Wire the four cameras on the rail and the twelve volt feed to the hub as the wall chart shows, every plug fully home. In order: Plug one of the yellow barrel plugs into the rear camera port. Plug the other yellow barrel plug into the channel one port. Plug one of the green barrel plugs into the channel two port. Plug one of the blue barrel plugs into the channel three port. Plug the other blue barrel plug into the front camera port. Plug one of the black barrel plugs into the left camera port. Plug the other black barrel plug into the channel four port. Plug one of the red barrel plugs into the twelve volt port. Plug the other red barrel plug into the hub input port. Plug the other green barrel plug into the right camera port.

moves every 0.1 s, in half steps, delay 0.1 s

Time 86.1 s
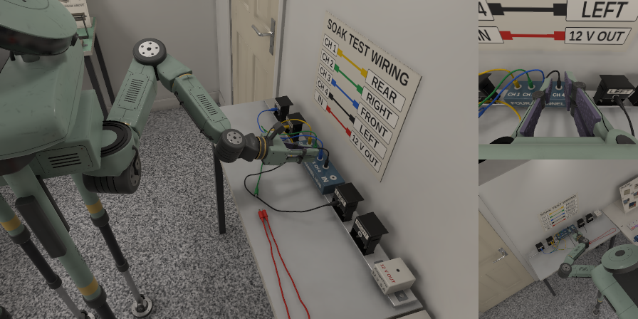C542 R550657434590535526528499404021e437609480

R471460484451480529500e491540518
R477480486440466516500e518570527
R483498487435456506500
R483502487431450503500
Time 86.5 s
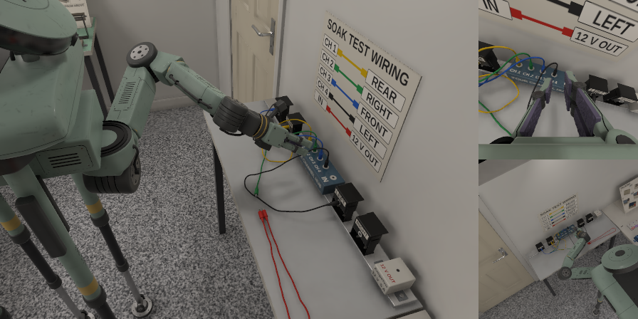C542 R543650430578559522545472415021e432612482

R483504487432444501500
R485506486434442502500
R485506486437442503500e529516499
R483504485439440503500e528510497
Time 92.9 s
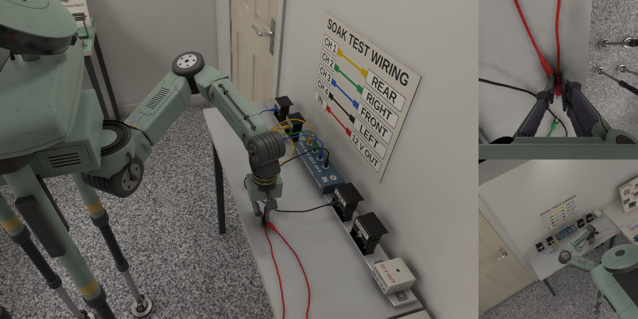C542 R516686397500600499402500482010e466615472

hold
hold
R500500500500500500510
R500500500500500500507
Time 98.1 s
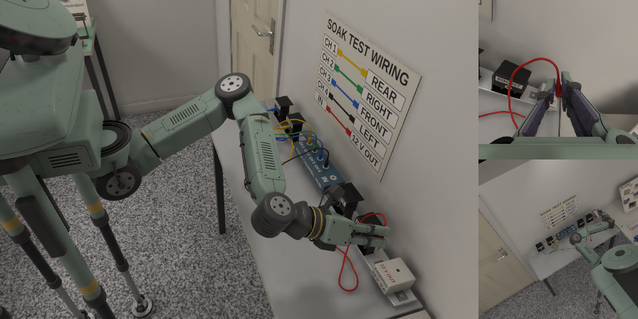C542 R575650354595532506522450416010e499615438

R545508478565520463500e519516472
R542512482561514464500e518514468
R536528486546508472500e518516469
R529544493529506483500
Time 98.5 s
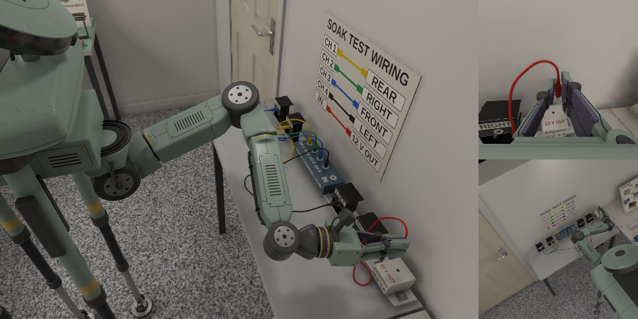C542 R584653349600505502503490400010e503618432

R521556499515502491500
R516562504
R510550502
R507534504
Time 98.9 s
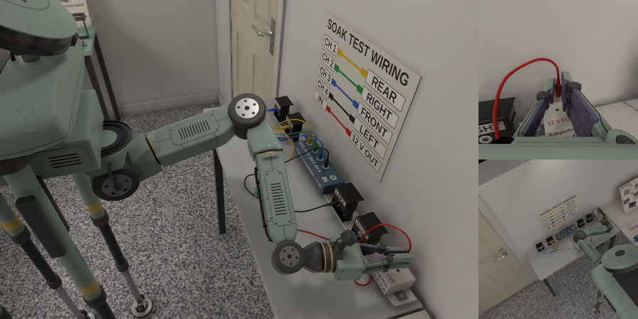C542 R588664349600499501501500400010e506624427

R503516503
hold
hold
hold
R500502500500502502500
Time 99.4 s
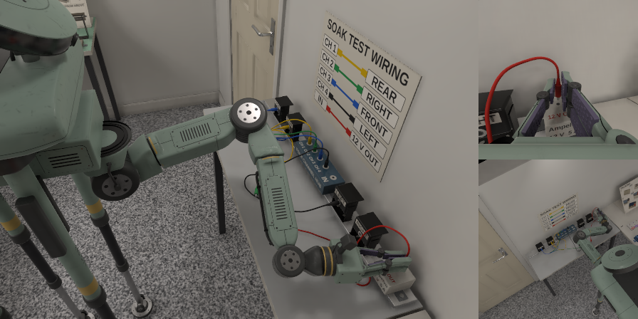C542 R589667350600499501501500400010e507627427

R500508500
R500512500
R500516500
R500516500501500502500
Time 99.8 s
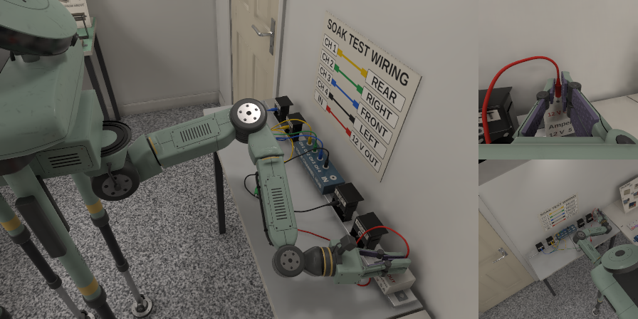C542 R589669350600500500500500400010e507628427

R500516500
R500520498
R500522500e504506493
R500524500499500504500
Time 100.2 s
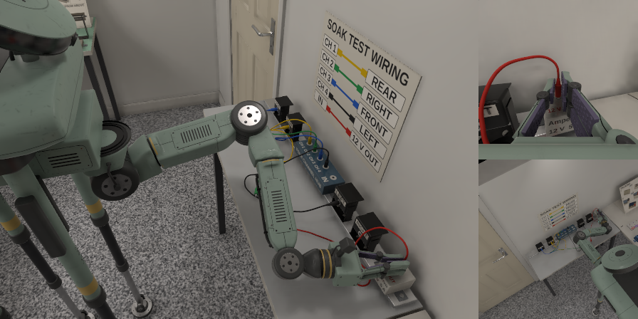C542 R589670350600500501501500400010e507629427

R502526500
R502524499500500506500
hold
hold
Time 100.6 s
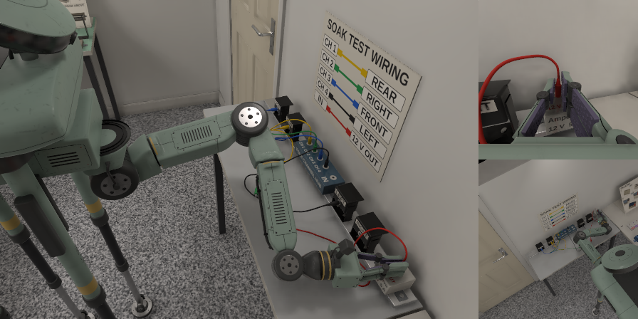C542 R589672350600500501501500400010e507630426

R500510500
R500502500500500502511
hold
R500498498500500500500
hold
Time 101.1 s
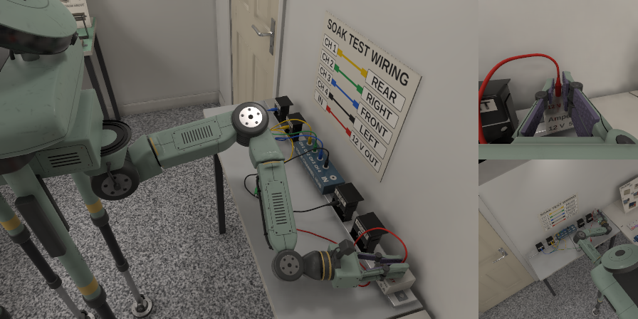C542 R589672350600500501501500400017e507630426

R498498500
R489500501
R477498500500500502500
R461488498500500508500
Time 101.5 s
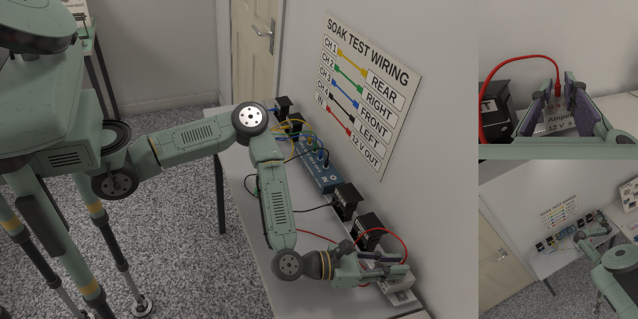C542 R588672349600500501501500400021e507629427

R451474496501500519500
R448448495501500537500e474430522
R448430493499498551500e467428533
R446420495501498560500e468448537
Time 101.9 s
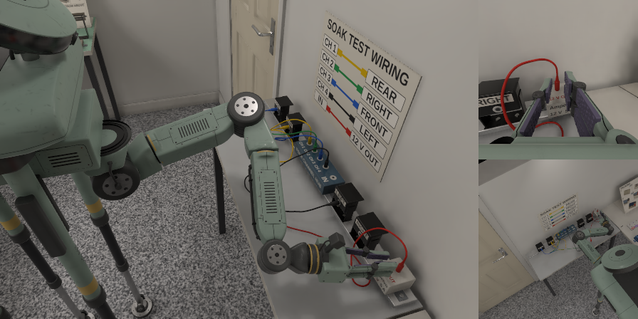C542 R579666349599514501501500400021e504622430

R442426502504500565500e477478535
R436448523508502560500e477484535
R427470545511502556500e472480538
R422492563514502551500
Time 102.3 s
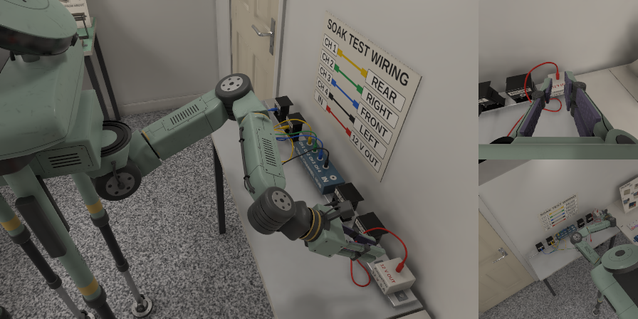C542 R566652350584554502500503400021e498614438

R417500574514504551500
R418506578513506549500
R418508578511506548500
R418508578509506548500
